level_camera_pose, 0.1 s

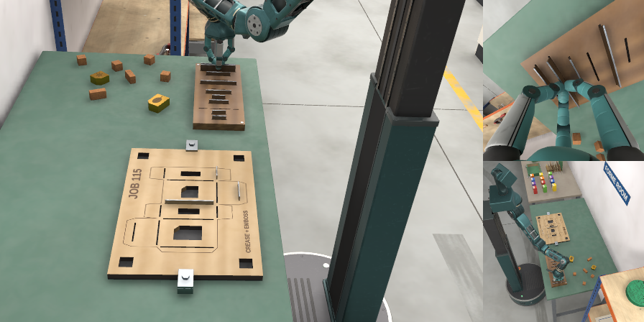R -21 807 1608, 0 100 0, -84 0 -54, 0, tips 0 -6 151, 9 5 152, -6 3 151. Base. Camera 853, 4 59 81, 100 -6 0
R495702652500600500416500446000t500500500i500500500m500500500 B500500500

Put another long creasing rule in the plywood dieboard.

R495696652500600500416500447025t500520486i471483477m526485477
